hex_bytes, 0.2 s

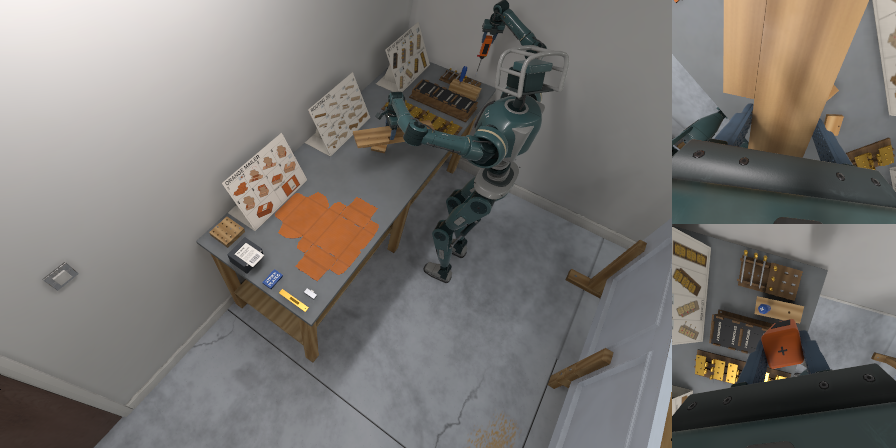R 889 1209 2120, 4 98 21, 99 -1 -14, 42. L 298 1367 1522, -1 100 1, -22 -1 98, 76. Base. Camera 1614, 1 82 57, 100 -1 0

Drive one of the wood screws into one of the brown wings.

800800800800800800B5380080080080080080066E800800800
